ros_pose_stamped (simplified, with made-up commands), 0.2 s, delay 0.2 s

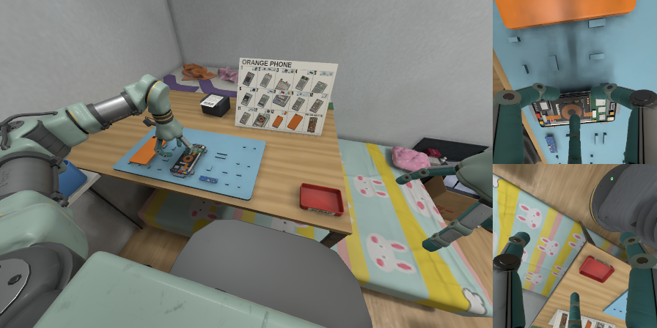R 334 -307 197, 0 0 -100, 0 100 0, 142, tips 0 -82 147, 71 41 147, -71 41 147. L 483 400 47, 1 1 -100, 91 41 1, 51, tips 0 34 137, 28 -16 135, -28 -16 135. Base. Camera 101 20 501, 64 17 -75, 26 -97 0
right_pose: {position: {x: 0.3342, y: -0.3071, z: 0.1972}, orientation: {x: -0.001, y: -1.000, z: 0.000, w: 0.002}}
right_gripper: {position: 0.1421}
right_thumb: {thumb_x: 0.0000, thumb_y: -0.0818, thumb_z: 0.1467}
right_index: {index_x: 0.0707, index_y: 0.0408, index_z: 0.1467}
right_middle: {middle_x: -0.0707, middle_y: 0.0408, middle_z: 0.1467}
left_pose: {position: {x: 0.4829, y: 0.4001, z: 0.0465}, orientation: {x: 0.544, y: 0.839, z: 0.005, w: 0.003}}
left_gripper: {position: 0.0506}
left_thumb: {thumb_x: 0.0000, thumb_y: 0.0344, thumb_z: 0.1366}
left_index: {index_x: 0.0283, index_y: -0.0165, index_z: 0.1346}
left_middle: {middle_x: -0.0283, middle_y: -0.0165, middle_z: 0.1346}
base: {forward: 0.0000, left: 0.0000, turn_left: 0.000}

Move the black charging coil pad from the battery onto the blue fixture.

right_pose: {position: {x: 0.3341, y: -0.3070, z: 0.1973}, orientation: {x: -0.001, y: -1.000, z: 0.000, w: 0.002}}
left_pose: {position: {x: 0.4737, y: 0.3643, z: 0.0401}, orientation: {x: 0.501, y: 0.865, z: 0.001, w: -0.002}}
left_gripper: {position: 0.0523}
left_thumb: {thumb_x: 0.0000, thumb_y: 0.0343, thumb_z: 0.1351}
left_index: {index_x: 0.0298, index_y: -0.0167, index_z: 0.1348}
left_middle: {middle_x: -0.0298, middle_y: -0.0168, middle_z: 0.1349}
